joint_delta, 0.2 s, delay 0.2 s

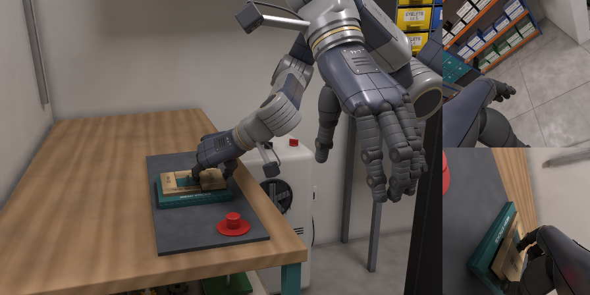R joints 34 27 -86 79 -26 -95 52, 460 -223 51, -15 -62 -77, 96 -28 4, 30, tips 17 16 124, 17 78 126, 7 45 62, -10 42 56, -22 42 51. L joints -34 42 34 88 -63 -106 59, 505 247 237, 0 0 -100, -14 -99 0, 96, tips 15 12 123, 21 -106 124, 4 -106 125, -13 -107 122, -28 -104 102. Torso joints 689. Base. Camera 831 571 421, -42 -84 -33, -89 46 -4

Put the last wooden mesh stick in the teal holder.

R477498489469466491530485t503542485i503458484m500500500r500500500l500500500 L500501500498500500501500 B500500500
